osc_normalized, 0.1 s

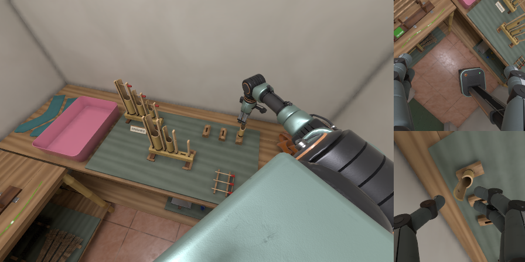R 444 -624 209, 6 -18 -98, -25 95 -19, 40, tips 0 -29 145, 12 28 147, -12 28 146. L 386 397 720, 39 -19 -90, -16 -98 14, 126, tips 0 75 145, 12 -74 147, -12 -74 147. Base. Head -38 52. Camera 111 -47 877, 49 -38 -78, -61 -79 0

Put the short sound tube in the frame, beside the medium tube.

[-0.003, 0.017, -0.002, -0.049, -0.091, -0.253, 0.35, 0.000, 0.000, 0.000, 0.000, 0.000, 0.000, 0.000, 0.000, 0.000, 0.000, 0.000, 0.000, 0.000, 0.000, 0.000, -1.00, 0.000, 0.000, 0.000, 0.000, 0.000, 0.000, 0.000, 0.000, 0.000, 0.000, 0.000, 0.000, 0.000, 0.000]
